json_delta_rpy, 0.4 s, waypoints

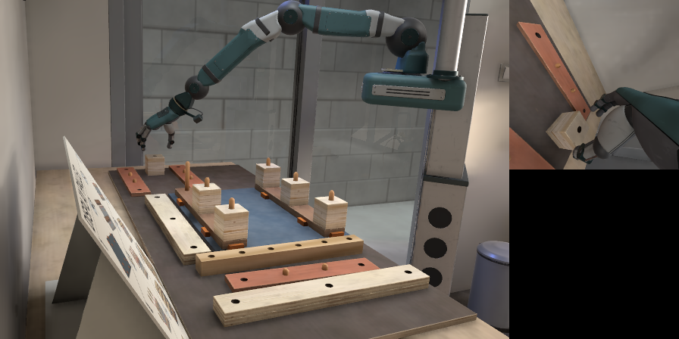R 787 191 111, 28 -29 -92, 73 69 0, 70, tips 15 4 124, 24 89 126, 6 89 125. Base. Camera -51 1488 414, 34 -91 -24, -93 -36 5

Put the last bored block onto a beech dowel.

{"arm": {"position": {"x": 10.0, "y": -5.4, "z": -12.6}, "rotation": {"roll": -0.2, "pitch": -0.7, "yaw": 0.1}, "grip": 0.74, "thumb": {"thumb_x": -0.8, "thumb_y": -0.5, "thumb_z": 0.0}, "index": {"index_x": -0.1, "index_y": 0.7, "index_z": -0.1}, "middle": {"middle_x": 0.0, "middle_y": 0.2, "middle_z": 0.0}}}
